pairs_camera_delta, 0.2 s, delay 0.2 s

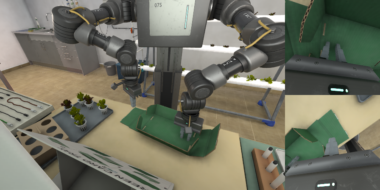R -49 51 723, 4 83 55, -56 -44 70, 0. L 200 193 631, 4 83 55, -84 -26 46, 20. Base. Camera 533, -4 -83 -55

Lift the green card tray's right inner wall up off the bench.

R: position x=-49 y=+33 z=+60 rotation rx=-0.9 ry=-17.5 rz=-11.3 grip=+1 | L: position x=+1 y=+8 z=+5 rotation rx=-0.1 ry=+0.0 rz=+0.1
